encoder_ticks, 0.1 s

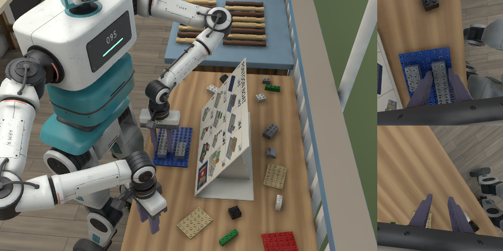R joints 66 61 -83 113 -106 82 -14, 400 -279 83, 0 0 -100, -92 40 0, 39. L joints 83 13 -119 119 68 -67 43, 265 33 28, 0 0 -100, -94 -35 0, 39. Torso joints 392. Base. Camera 769 -745 1067, -32 63 -71, 90 44 -1
2797,2742,1106,3336,839,2977,1891,39,2995,2194,689,3404,2816,1284,2542,39,392,0,0,2048

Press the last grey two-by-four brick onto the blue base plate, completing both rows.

2797,2742,1106,3336,839,2976,1891,39,3007,2198,701,3417,2830,1276,2542,39,392,0,0,2048
